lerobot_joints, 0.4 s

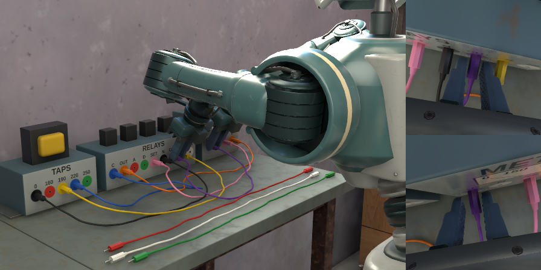R joints 104 36 -122 92 -107 49 -115, 603 -196 837, 50 2 -87, 1 -100 -1, 22. L joints 95 -2 -110 66 -108 64 -102, 601 -52 835, 51 1 -86, 1 -100 -1, 17. Torso joints 303. Base. Camera -443 943 1253, 67 -70 -24, -72 -69 0
{"right_j1.pos": 104.5, "right_j2.pos": 36.0, "right_j3.pos": -122.3, "right_j4.pos": 91.5, "right_j5.pos": -107.3, "right_j6.pos": 49.3, "right_j7.pos": -114.5, "right_grip.pos": 20, "left_j1.pos": 94.7, "left_j2.pos": -2.0, "left_j3.pos": -110.4, "left_j4.pos": 66.4, "left_j5.pos": -108.4, "left_j6.pos": 64.0, "left_j7.pos": -102.1, "left_grip.pos": 16, "t1.pos": 303.0, "forward.pos": 0.0, "left.pos": 0.0, "turn_left.pos": 0.0}

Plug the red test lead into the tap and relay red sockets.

{"right_j1.pos": 106.9, "right_j2.pos": 36.9, "right_j3.pos": -121.9, "right_j4.pos": 94.7, "right_j5.pos": -107.4, "right_j6.pos": 52.6, "right_j7.pos": -110.7, "right_grip.pos": 21, "left_j1.pos": 97.0, "left_j2.pos": -1.7, "left_j3.pos": -109.6, "left_j4.pos": 69.1, "left_j5.pos": -107.6, "left_j6.pos": 67.5, "left_j7.pos": -98.0, "left_grip.pos": 21, "t1.pos": 303.0, "forward.pos": -0.2, "left.pos": 0.0, "turn_left.pos": 0.0}
